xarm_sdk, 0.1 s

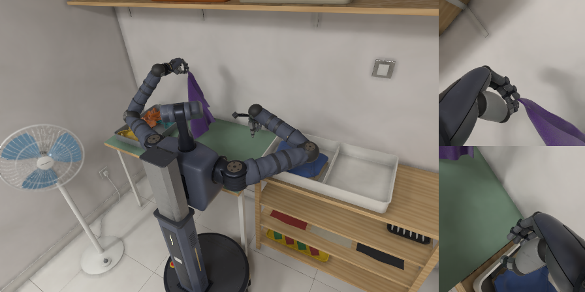R 480 -89 1003, 0 0 -100, 87 49 0, 32, tips 15 24 124, 21 70 125, 4 70 125, -12 71 121, -28 72 109. L 558 391 1261, 65 1 -76, -76 -5 -65, 0, tips 15 -42 122, 23 -56 125, 6 -50 123, -10 -43 56, -22 -42 51. Base. Camera -640 -687 1880, 64 48 -60, 54 -84 -9
right.set_servo_cartesian([480.2, -89.1, 1003.1, 179.8, -0.2, 119.2])
right.set_gripper_position(279)
right.move_thumb(15.3, 23.6, 124.4)
right.move_index(21.0, 69.9, 125.2)
right.move_middle(3.8, 70.2, 124.9)
right.move_ring(-12.4, 70.7, 121.4)
right.move_little(-27.9, 72.4, 109.0)
left.set_servo_cartesian([558.5, 390.7, 1260.7, -139.8, -1.2, -87.6])
left.set_gripper_position(0)
left.move_thumb(15.0, -41.7, 122.3)
left.move_index(23.1, -55.8, 124.7)
left.move_middle(5.7, -50.2, 122.9)
left.move_ring(-9.8, -42.7, 56.1)
left.move_little(-21.7, -41.9, 51.0)
base.move(0.0, 0.0, 0.0)

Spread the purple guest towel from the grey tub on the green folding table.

right.set_servo_cartesian([480.3, -89.2, 1003.1, 179.8, -0.2, 119.2])
right.set_gripper_position(282)
right.move_thumb(15.4, 23.0, 124.3)
right.move_index(20.9, 69.9, 125.2)
right.move_middle(3.8, 70.8, 124.7)
right.move_ring(-13.1, 70.9, 122.0)
right.move_little(-27.8, 72.5, 109.0)
left.set_servo_cartesian([569.5, 358.2, 1260.6, -139.2, -0.8, -89.3])
left.move_thumb(16.3, -48.0, 120.1)
left.move_index(22.1, -50.7, 122.8)
left.move_middle(5.7, -49.2, 122.4)
left.move_ring(-9.9, -42.6, 56.1)
left.move_little(-21.2, -41.9, 51.2)
